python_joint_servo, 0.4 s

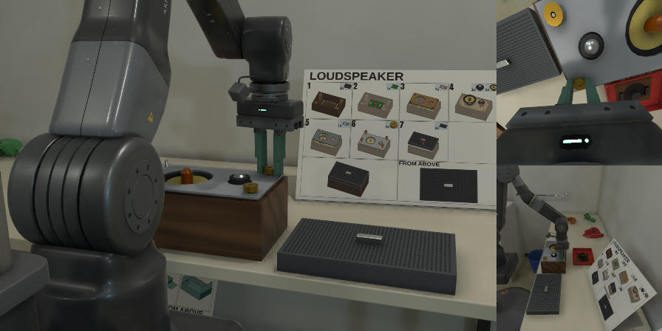R joints -2 34 92 0 54 -165, 521 -52 122, 0 0 -100, 23 97 0, 22. Torso joints 411. Base. Camera -392 -328 381, 91 32 -26, 32 -95 -1
arm.servo_j([-0.031, 0.587, 1.612, -0.005, 0.944, -2.878])
arm.gripper.move(0.022)
torso.move(0.411)
base.move(0.000, 0.000, 0.000)

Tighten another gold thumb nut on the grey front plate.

arm.servo_j([-0.030, 0.585, 1.614, -0.003, 0.943, -2.309])
arm.gripper.move(0.000)
